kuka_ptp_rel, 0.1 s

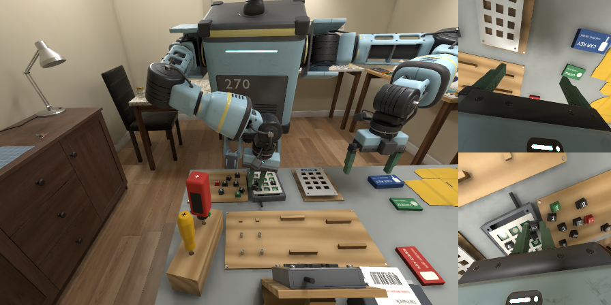R joints 101 -2 -113 94 81 -76 -83, 357 42 40, 4 -14 -99, 5 -99 14, 21. L joints 125 79 -124 128 82 -74 59, 345 370 127, 1 -1 -100, -17 99 -1, 110. Torso joints 476. Base. Camera 901 62 510, -83 -16 -53, -17 98 -3

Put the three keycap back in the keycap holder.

R: GRIP(10.4)
